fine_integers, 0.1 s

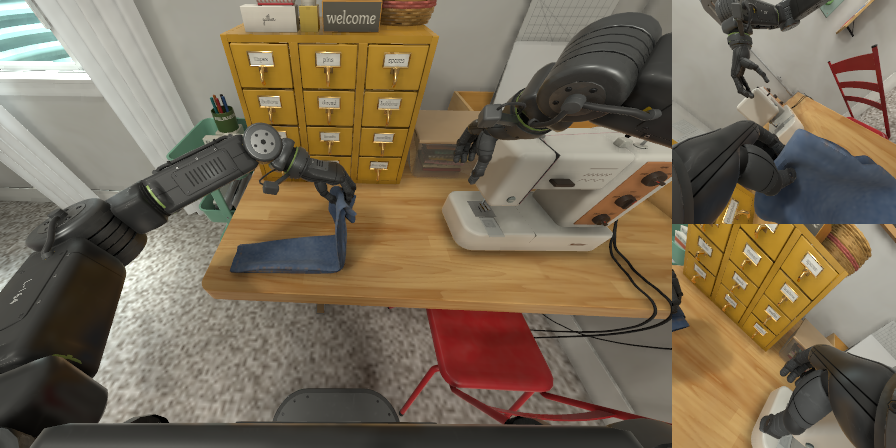R 491 -244 1022, -1 0 -100, 100 0 -1, 53, tips 13 6 105, 18 72 106, 3 72 105, -11 72 103, -24 74 92. L 509 -10 915, 0 -34 -94, 0 94 -34, 7, tips 13 -34 103, 18 -53 105, 3 -53 105, -11 -49 102, -23 -49 92. Base. Camera 132 -1 1266, 66 0 -75, 0 -100 0
49074,-24374,102153,-22217,-22132,46,5286,1267,647,10478,1761,7207,10558,329,7178,10530,-1061,7247,10252,-2354,7440,9195,50915,-1028,91529,-70,-30925,5451,653,1304,-3370,10295,1808,-5293,10529,297,-5271,10478,-1095,-4883,10217,-2280,-4944,9212,0,0,0

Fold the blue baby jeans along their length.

49073,-24381,102145,-22228,-22141,65,5296,1269,627,10476,1758,7190,10580,332,7194,10533,-1055,7181,10253,-2344,7441,9207,50906,1952,91794,-69,-30774,6237,0,1487,-4524,9756,1754,-4303,10188,358,-4825,10340,-1087,-4721,10194,-2275,-4936,9212,-15,-10,-1
